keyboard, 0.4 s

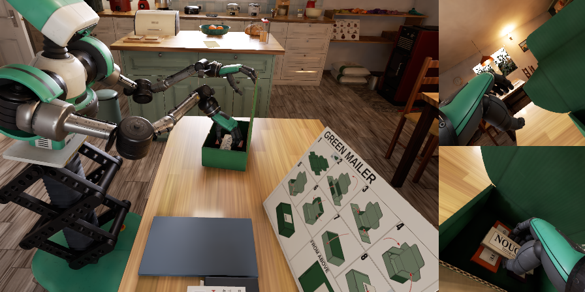R 48 560 944, 0 100 0, 98 0 -18, 39, tips 15 19 124, 21 73 126, 4 73 125, -12 72 122, -27 69 109. L 130 400 1137, 68 70 -22, -68 71 19, 65, tips 15 -6 124, 21 -87 126, 4 -87 125, -12 -87 122, -27 -88 110. Base. Camera 1400, 1 52 85, 100 -3 0

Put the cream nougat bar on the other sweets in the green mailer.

R> d1 f1 z8 thumb 0 -11 1 index 0 9 1 middle 0 7 0 ring 0 7 0 little 0 6 0
